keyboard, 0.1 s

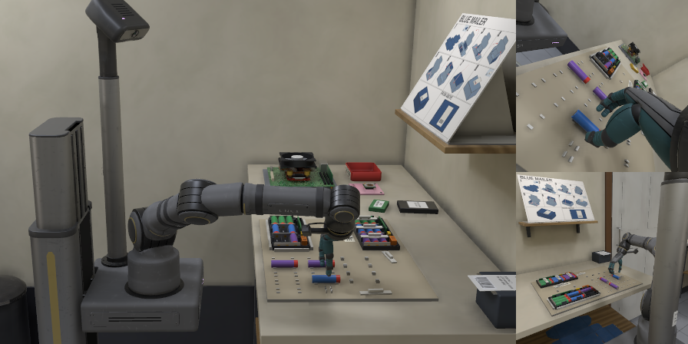R 166 619 1412, -1 100 0, -3 0 100, 38, tips 12 14 105, 20 65 105, 5 65 105. Base. Camera 668, 0 27 96, 100 -1 0

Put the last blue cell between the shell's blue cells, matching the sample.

> f7 w1 x3 thumb 1 4 0 index 1 -1 0 middle 0 -2 0
